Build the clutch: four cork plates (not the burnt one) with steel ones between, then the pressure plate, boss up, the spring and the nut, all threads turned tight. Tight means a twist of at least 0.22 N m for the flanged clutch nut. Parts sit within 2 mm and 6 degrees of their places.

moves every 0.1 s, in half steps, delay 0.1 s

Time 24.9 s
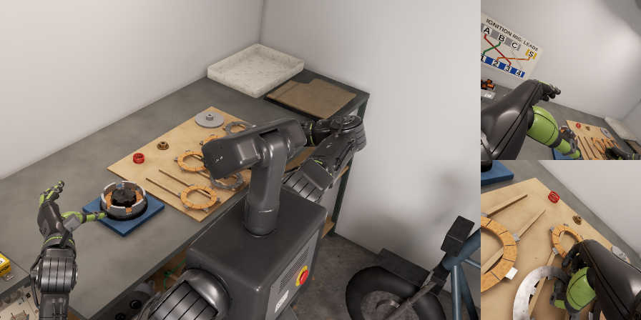C535 R503771612493600504419492558015t517526606i517568607m506543574r490540566l479539560e592697569 L429699484540524588586524455096t515512623i521394624m504394625r487393622l472396602e437749377

hold
Rt501505500i501495500
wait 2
Rt500502500i500495500
hold
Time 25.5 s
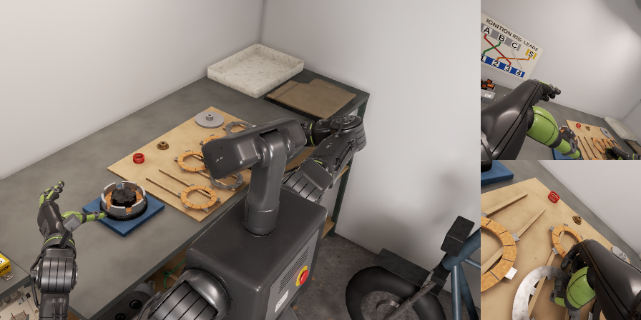C535 R503771612493600504419492558008t518531606i518564607m506543574r490540566l479539560e592697569 L429699484540524588586524455096t515512623i521394624m504394625r487393622l472396602e437749377

Rt499497500i500495500
Rt500497500i500499500
Rt500501499i500498499m500500499r500500499l500500499
Rt501504498i501498498m500500497r500500497l500500498
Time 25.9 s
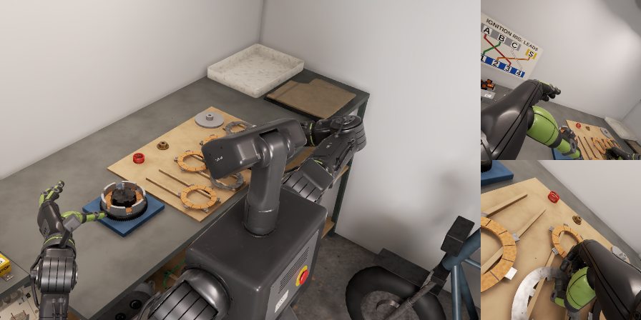C535 R503770612493600504419492558007t517529606i518560608m506543574r490540566l479539560e592697569 L429699484540524588586524455096t515512623i521394624m504394625r487393622l472396602e437749377

Rt501505498i501496498l501500497
Rt500504499m500500497r500500497
Rt500505499i501495499m500500497r500500497l501501497
Rt500505498i501494498m500500497
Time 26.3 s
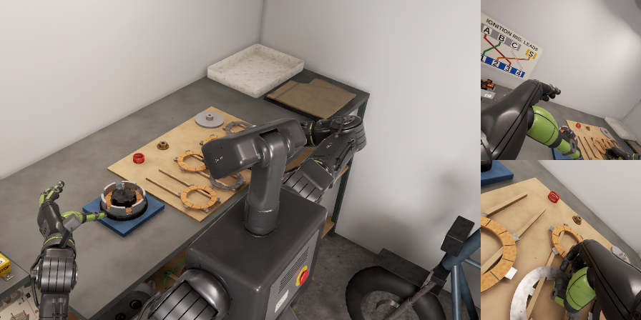C535 R503770612493600504419492558004t518532606i519559607m506543571r490540563l479539557e592697569 L429699484540524588586524455096t515512623i521394624m504394625r487393622l472396602e437749377

Rt500506498i501493497m500500497r500501497l500500498
Rt500505498m500500497l500500498
Rt500504498i501495498m500500497r500501497l500500498
Rm500500497l500501498
